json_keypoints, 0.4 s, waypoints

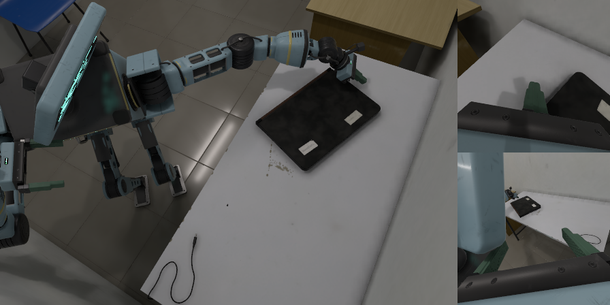R 364 -5 1107, 1 91 -42, 100 0 1, 110. L 170 1011 787, 37 67 -65, 87 -49 -1, 0. Camera 827 386 1807, -45 4 -89, 27 96 -9
{"right": {"points": [363.4, -113.8, 1157.4, 299.4, -4.6, 1106.3, 429.4, -5.1, 1107.7]}, "left": {"points": [125.8, 931.1, 864.4, 178.9, 1006.1, 786.6, 161.5, 1015.9, 786.8]}}

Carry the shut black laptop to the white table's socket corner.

{"right": {"points": [363.3, -114.0, 1157.5, 299.3, -4.8, 1106.4, 429.3, -5.3, 1107.8]}, "left": {"points": [145.2, 907.6, 854.6, 199.0, 982.1, 776.8, 181.6, 992.1, 777.0]}}
